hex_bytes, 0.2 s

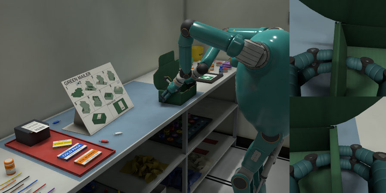R 202 679 2015, -58 65 49, 56 -11 82, 4, tips 0 -17 129, 12 5 132, -12 3 132. L 88 685 1817, -54 78 33, 52 0 86, 16, tips 0 20 129, 12 -13 129, -12 -13 130. Base. Camera 709, -1 34 94, 100 4 0

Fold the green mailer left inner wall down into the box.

800800800800800800FF78008008008008008008008008007FC7E680482A7F380AFF18007D07DF8008267DA8008217EC800800800
